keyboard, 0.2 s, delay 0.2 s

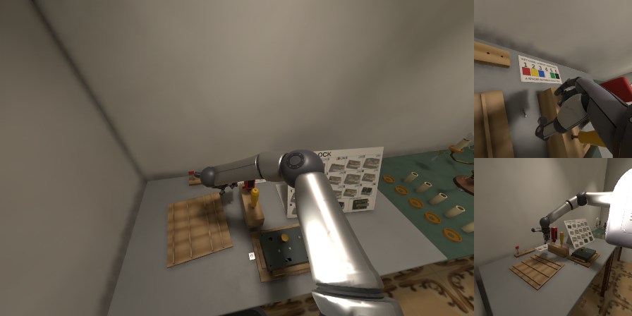R -37 583 426, -1 100 0, 65 1 76, 33, tips 13 7 94, 13 69 93, 5 37 62, -8 34 55. Base. Camera 1512, 0 68 73, 100 0 0

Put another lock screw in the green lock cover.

> f27 e5 x18 thumb 0 1 0 index 0 1 0
